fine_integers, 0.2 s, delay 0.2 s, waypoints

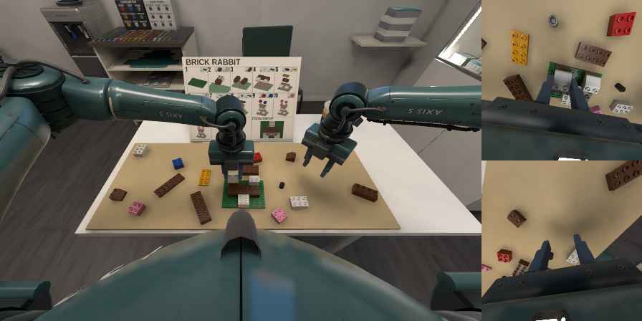R 423 -217 821, 0 0 -100, -70 -71 0, 46. L 411 23 798, 0 0 -100, 0 -100 0, 31. Base. Head 0 49. Camera 107 0 1213, 66 0 -75, 0 -100 0
42276,-21678,82065,29026,-11895,-16,4558,41111,2324,79849,31410,-53,9,3057,0,0,0,11,8552

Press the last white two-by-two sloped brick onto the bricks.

42297,-21609,82127,29104,-11867,-39,4558,41078,2357,79300,31411,-75,36,0,-37,24,2,-152,8554
